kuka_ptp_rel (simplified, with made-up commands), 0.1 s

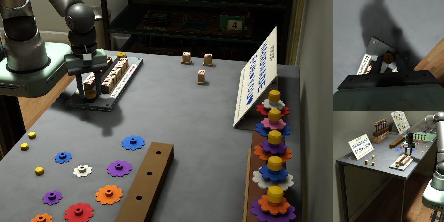R joints 61 25 29 105 -15 55 -150, 427 -299 45, 0 0 -100, -83 -56 0, 38. Torso joints 540. Base. Camera 927 -1307 668, -22 82 -53, 97 24 -3

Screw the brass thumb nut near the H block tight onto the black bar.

PTP_REL {A1 0.35, A2 0.14, A3 0.45, A4 -0.05, A5 -0.30, A6 0.11, A7 -2.35}
GRIP(32.0)
